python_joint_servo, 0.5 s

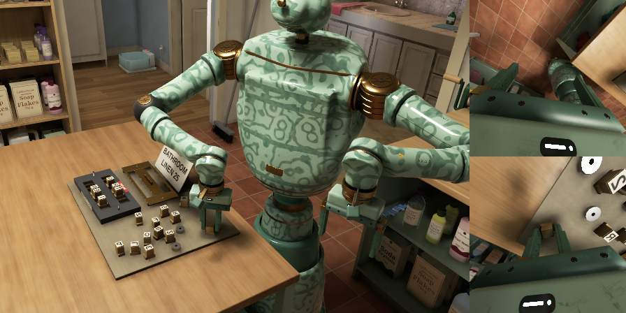R joints 75 23 -95 104 98 -99 87, 396 -60 39, -1 0 -100, 44 -90 0, 29. L joints 77 70 -71 121 123 -116 89, 396 322 182, 0 0 -100, 0 -100 0, 110. Torso joints 348. Base. Camera 1166 506 799, -73 -47 -49, -56 83 4
right.servo_j([1.306, 0.408, -1.654, 1.820, 1.714, -1.732, 1.525])
right.gripper.move(0.029)
left.servo_j([1.337, 1.216, -1.231, 2.119, 2.149, -2.018, 1.550])
left.gripper.move(0.110)
torso.move(0.348)
base.move(0.000, 0.000, 0.000)

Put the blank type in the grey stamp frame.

right.servo_j([1.332, 0.414, -1.652, 1.845, 1.736, -1.745, 1.547])
right.gripper.move(0.009)
